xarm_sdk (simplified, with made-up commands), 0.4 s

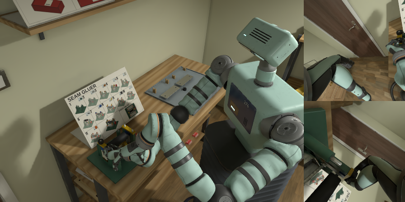R 630 -117 149, 28 -93 -24, 96 28 1, 6, tips 12 26 104, 13 53 105, 5 37 53. L 559 110 293, 0 0 -100, -100 0 0, 81, tips 13 10 103, 18 -89 104, 3 -90 105. Base. Camera 608 659 992, -18 -77 -61, -97 23 0
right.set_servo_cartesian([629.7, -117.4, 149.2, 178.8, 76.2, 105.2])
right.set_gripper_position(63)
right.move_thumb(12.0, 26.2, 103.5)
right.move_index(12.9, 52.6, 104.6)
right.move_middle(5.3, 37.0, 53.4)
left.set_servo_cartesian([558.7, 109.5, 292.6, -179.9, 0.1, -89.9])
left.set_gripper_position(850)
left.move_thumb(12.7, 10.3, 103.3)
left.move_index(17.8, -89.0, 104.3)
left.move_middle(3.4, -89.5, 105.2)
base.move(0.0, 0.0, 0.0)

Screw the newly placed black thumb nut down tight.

right.set_servo_cartesian([629.1, -113.2, 149.4, 179.0, 76.1, 105.3])
right.set_gripper_position(7)
right.move_thumb(12.3, 25.3, 103.5)
right.move_index(12.9, 53.6, 104.6)
right.move_middle(5.3, 37.2, 54.1)
left.set_servo_cartesian([558.7, 110.3, 292.4, -179.9, 0.0, -89.9])
base.move(-0.1, 0.1, 0.0)
